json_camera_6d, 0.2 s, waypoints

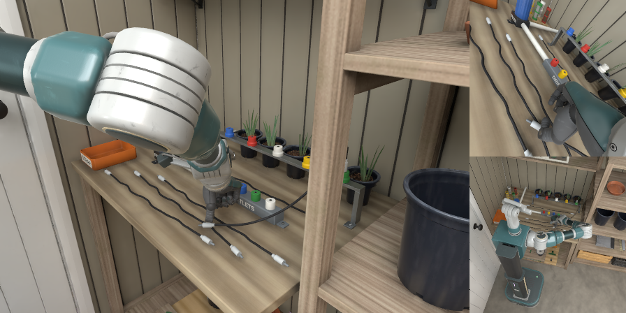R -49 138 817, -7 90 42, 24 -40 89, 16, tips 16 24 107, 17 68 108, 6 43 75, -10 40 67, -21 39 59. Base. Camera 480, -2 -91 -41
{"arm": {"position": [-0.049, 0.138, 0.817], "rotation": [-0.969, -0.164, 0.187, 0.238, -0.397, 0.887], "gripper": 0.016, "thumb": [0.016, 0.024, 0.107], "index": [0.017, 0.068, 0.108], "middle": [0.006, 0.043, 0.075], "ring": [-0.010, 0.040, 0.067], "little": [-0.021, 0.039, 0.059]}, "base": [0.000, 0.000, 0.000]}

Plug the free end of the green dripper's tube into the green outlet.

{"arm": {"position": [-0.050, 0.139, 0.806], "rotation": [-0.964, -0.233, 0.124, 0.211, -0.398, 0.893], "gripper": 0.014, "thumb": [0.017, 0.026, 0.106], "index": [0.017, 0.067, 0.108], "middle": [0.006, 0.044, 0.074], "ring": [-0.010, 0.040, 0.066], "little": [-0.021, 0.039, 0.060]}, "base": [0.001, 0.001, 0.000]}
